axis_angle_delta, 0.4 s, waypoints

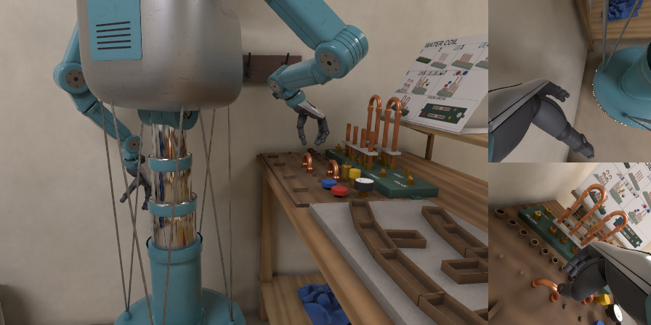R 333 -305 868, 0 0 -100, 61 -79 0, 26, tips 15 26 124, 21 67 125, 4 67 125. L 71 255 622, -52 0 -85, -85 0 52, 96, tips 15 12 123, 21 -106 124, 4 -106 125. Base. Camera -720 -690 1078, 83 50 -25, 52 -85 0

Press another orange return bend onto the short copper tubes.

right position: -0.4 0.8 -2.1; rotation: 0.95 -0.28 -0.09 0.1; gripper: 2.6; thumb: 0.0 0.0 0.0; index: 0.0 0.0 0.0; middle: 0.0 0.0 0.0
left position: 0.0 0.0 0.0; rotation: 0.36 -0.81 0.46 0.1
base: 0.0 0.0 0.0
